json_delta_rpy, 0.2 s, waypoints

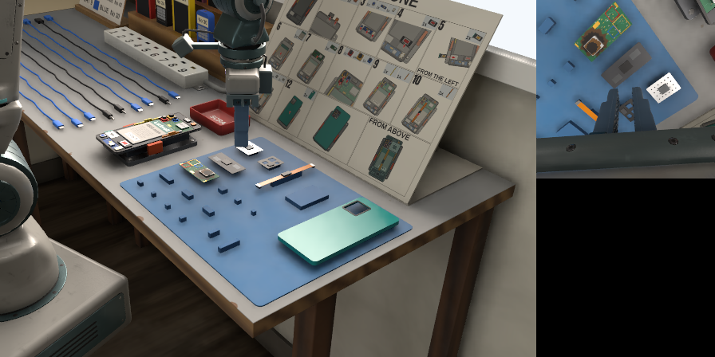R 410 -150 58, 0 0 -100, 80 60 0, 15. Camera -329 -668 509, 73 46 -50, 55 -84 3

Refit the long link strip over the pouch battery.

{"arm": {"position": {"x": 2.0, "y": -25.0, "z": -1.1}, "rotation": {"roll": 0.0, "pitch": 0.0, "yaw": 9.5}}}
